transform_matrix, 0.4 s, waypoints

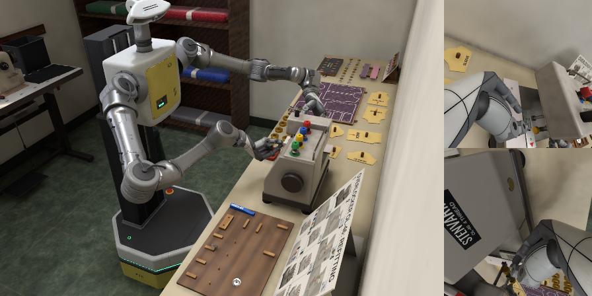R 636 -48 146, 74 66 12, 9 8 -99, 0, tips 18 43 131, 18 57 132, 7 47 78, -11 44 70. L 697 86 171, -29 -90 -32, -89 13 44, 7, tips 16 -34 134, 17 -67 135, 7 -47 80, -11 -43 71. Base. Camera 950 -1158 894, -37 75 -55, 91 42 -4
right matrix: 0.661 0.093 0.745 0.636 -0.750 0.077 0.656 -0.048 0.003 -0.993 0.121 0.146; gripper: 0.000; thumb: 0.018 0.043 0.131; index: 0.018 0.057 0.132; middle: 0.007 0.047 0.078; ring: -0.011 0.044 0.070
left matrix: 0.353 -0.891 -0.286 0.697 -0.413 0.126 -0.902 0.086 0.840 0.436 -0.323 0.171; gripper: 0.007; thumb: 0.016 -0.034 0.134; index: 0.017 -0.067 0.135; middle: 0.007 -0.047 0.080; ring: -0.011 -0.043 0.071
base: 0.000 0.000 0.000

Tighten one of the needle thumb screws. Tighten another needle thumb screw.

right matrix: 0.660 0.094 0.746 0.635 -0.752 0.080 0.655 -0.048 0.002 -0.992 0.123 0.147; gripper: 0.008; thumb: 0.015 0.033 0.134; index: 0.016 0.068 0.136; middle: 0.007 0.047 0.080; ring: -0.011 0.044 0.072
left matrix: 0.560 -0.755 -0.341 0.690 -0.494 0.027 -0.869 0.079 0.665 0.655 -0.358 0.172; gripper: 0.008; index: 0.017 -0.068 0.135; ring: -0.011 -0.044 0.071
